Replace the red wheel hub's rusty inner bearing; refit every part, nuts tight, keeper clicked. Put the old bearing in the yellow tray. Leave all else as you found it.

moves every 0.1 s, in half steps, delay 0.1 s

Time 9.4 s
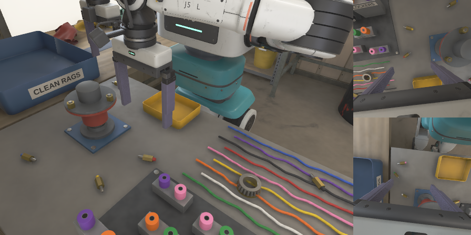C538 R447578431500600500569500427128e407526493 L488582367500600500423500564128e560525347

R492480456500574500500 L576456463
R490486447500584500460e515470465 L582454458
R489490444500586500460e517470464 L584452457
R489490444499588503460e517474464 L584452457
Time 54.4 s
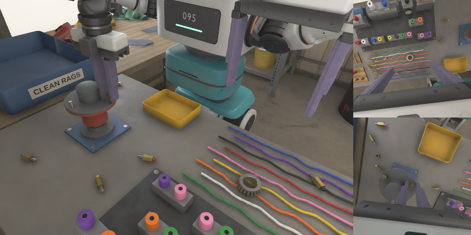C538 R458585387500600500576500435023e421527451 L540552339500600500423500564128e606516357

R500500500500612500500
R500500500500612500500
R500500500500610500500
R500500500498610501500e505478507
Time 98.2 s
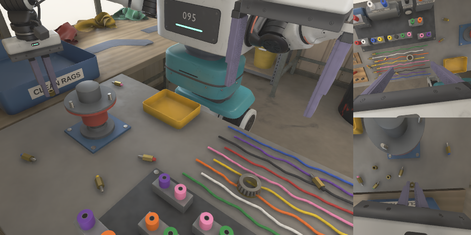C538 R406604409500600500419500441016e405533484 L540552339500600500423500564128e606516357

R500564500
R502544499
R500530500
R500514500
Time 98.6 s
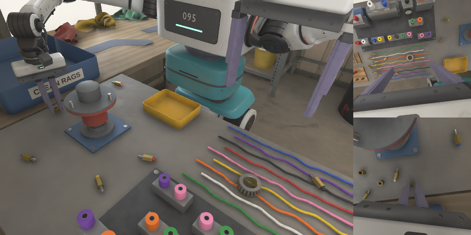C538 R406615409500600500418500442016e405537483 L540552339500600500423500564128e606516357

R500504500500500500514
hold
hold
hold
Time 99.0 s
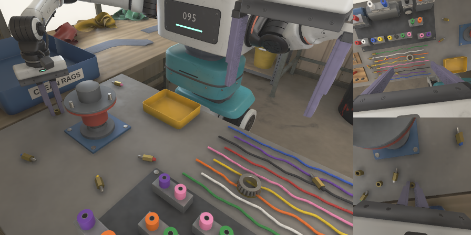C538 R406616409500600500418500442030e405537483 L540552339500600500423500564128e606516357

hold
hold
R500484500
R500468500
R502442499
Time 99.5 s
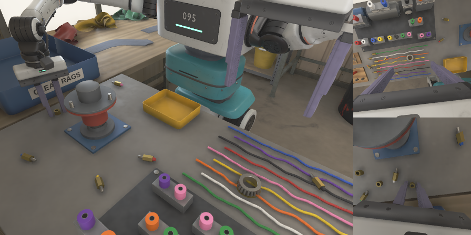C538 R406614409500600500418500442030e405536484 L540552339500600500423500564128e606516357

R506420498500502500500
R515408494
R527404486500504500540e515454489
R541408480500508500540
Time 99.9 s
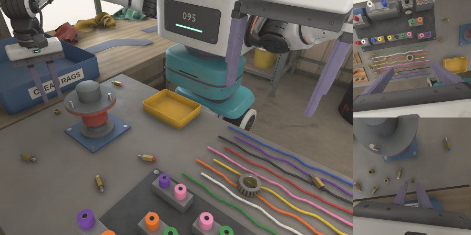C538 R409593407500600499417500444030e407528483 L540552339500600500423500564128e606516357

R554418474501510502540
R568434466500510500532
R578448460500512500500
R584460457500516500500
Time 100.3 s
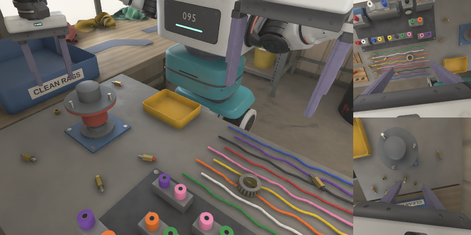C538 R421579401500600499414499450070e412520474 L540552339500600500423500564128e606516357

R587468458500516500500e538466447
R581474461500514500500
R570482465500512500500
R551502476499508498500
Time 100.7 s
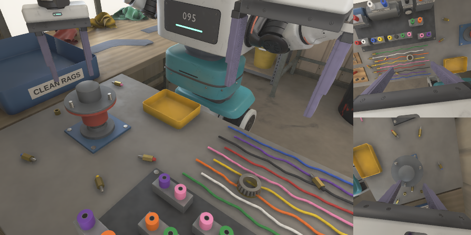C538 R440572391499600500408499461074e420514463 L540552339500600500423500564128e606516357

R530526485499504498500
R512544493
R503548497
R500542500
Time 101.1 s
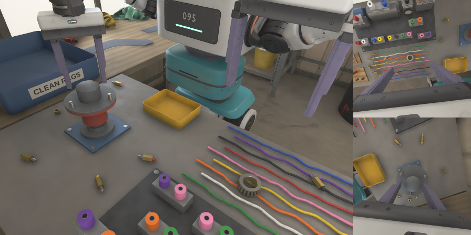C538 R444580389500600500407500463074e420517460 L540552339500600500423500564128e606516357

R498530501
R500516500
hold
hold
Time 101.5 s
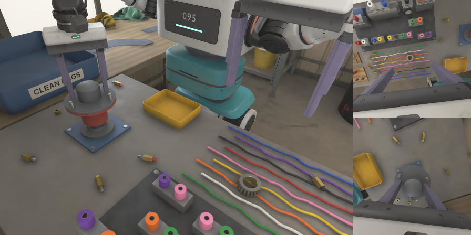C538 R444584389500600500407500462074e419518460 L540552339500600500423500564128e606516357

R500498500500500500460
R498500501500500500460
R500500500500500500460
hold
R503500501500500500460
R500500500500500500490
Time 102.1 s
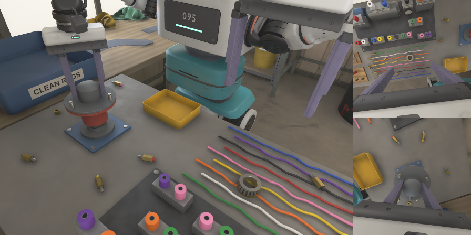C538 R444584389500600500407500463059e419518460 L540552339500600500423500564128e606516357

R500500500500500500490
R500500500500500500490
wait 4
R500486500
R500472500
R500454500
R500442500
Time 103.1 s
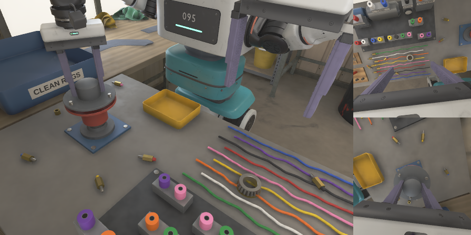C538 R444579389500600500407500463059e420517460 L540552339500600500423500564128e606516357

R494440501
R484448498
R460470498
R433490496e491502510
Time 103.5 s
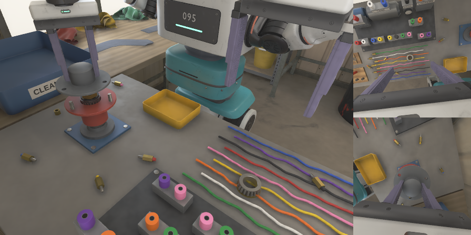C538 R440570389500600500407500462059e421514461 L540552339500600500423500564128e606516357

R409504496e487510510
R399508493e487518506
R397516494e487522501
R399522493e489524496
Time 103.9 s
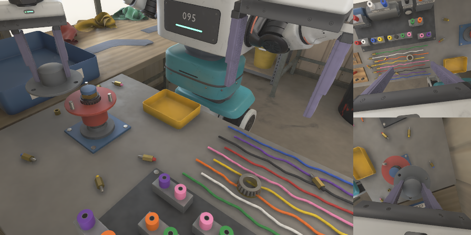C538 R419572388500600500407500462059e418518462 L540552339500600500423500564128e606516357

R406536495e489528496
R418556496e489534494
R442576497e485542496
R464590498e484542498
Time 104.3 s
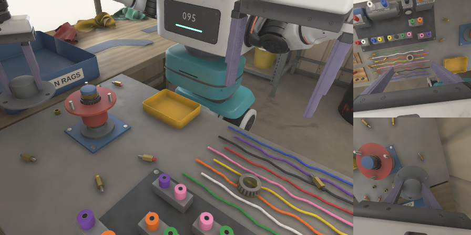C538 R401585387500600500407500463059e415526461 L540552339500600500423500564128e606516357

R486596497e486540502
R497594499e487540501
R503576501e490534498
R503556501e495522498
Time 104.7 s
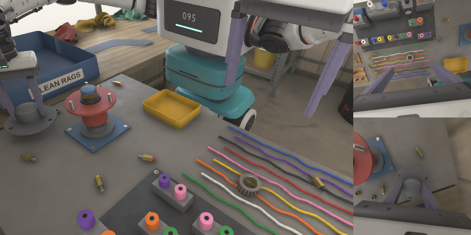C538 R399606387500600500407500463059e412534461 L540552339500600500423500564128e606516357

R502536499
R502522499
R502508499
R502502499500500500514
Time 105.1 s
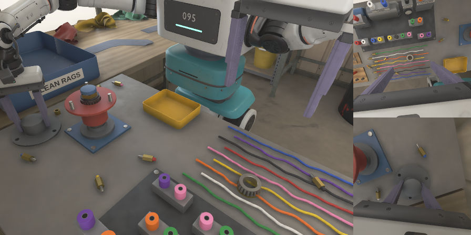C538 R399612387500600500407500463059e412537461 L540552339500600500423500564128e606516357

R501500502
hold
hold
R500500500
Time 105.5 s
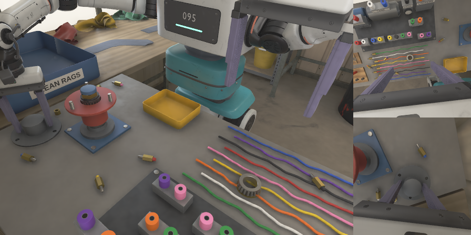C538 R399612387500600500407500463073e412537461 L540552339500600500423500564128e606516357

hold
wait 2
R500486500
R500466500
R502436499500502500500
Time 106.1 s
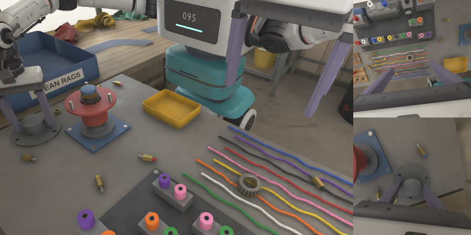C538 R399610387500600500407500463073e412536461 L540552339500600500423500564128e606516357

R507414501500506500500
R522404501500514500500
R543406503502526499482
R565420505502542499500
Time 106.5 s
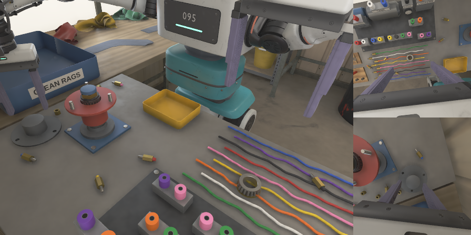C538 R404589387500600500404500473073e414527462 L540552339500600500423500564128e606516357

R583436506500556500500
R596454506500564500500
R603466506502568499500e522458499
R603474506502570499500e525458498
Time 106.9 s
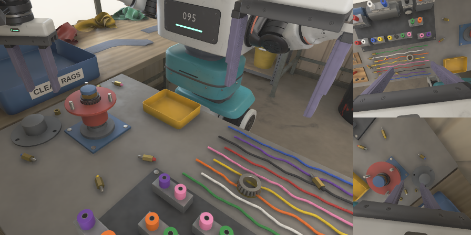C538 R421579388499600500401499512055e418517463 L540552339500600500423500564128e606516357

R598476506499566498500e526462495
R583484506499556498500
R561494504501544497500
R536514502501526497500
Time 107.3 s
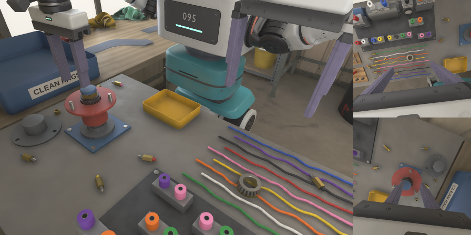C538 R441574389499600500416500555055e423510461 L540552339500600500423500564128e606517357

R515528500500510500500
R504534500500502500500
R500528500499500498460
R498518501499500498460
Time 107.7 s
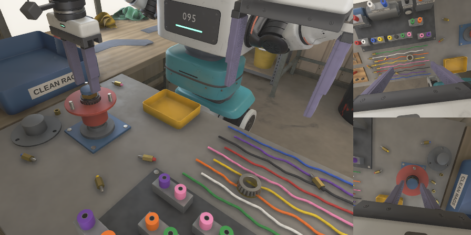C538 R444580389500600500421500561055e422512461 L540552339500600500423500564128e606517357

R500506500500500500460
R500500500
R500498500500500500460
R502498499500500500490
